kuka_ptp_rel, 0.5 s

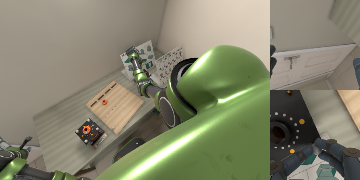R joints 23 38 61 -33 -96 -98, 618 -500 159, 3 12 -99, 34 93 13, 4, tips 0 -11 144, 12 8 146, -12 12 146. L joints 25 0 130 0 -109 -1, 524 426 301, 80 37 -47, -43 -20 -88, 126, tips 0 75 145, 12 -74 147, -12 -74 147. Torso joints 689. Base. Head -40 57. Camera 88 -45 901, 42 -34 -84, -64 -77 0

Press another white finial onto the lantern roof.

R: PTP_REL {A1 0.05, A2 -0.03, A3 -2.25, A4 0.10, A5 1.93, A6 1.21}
R: GRIP(0.0)
R: SET_middle({middle_x 0.0, middle_y -1.2, middle_z -1.1})
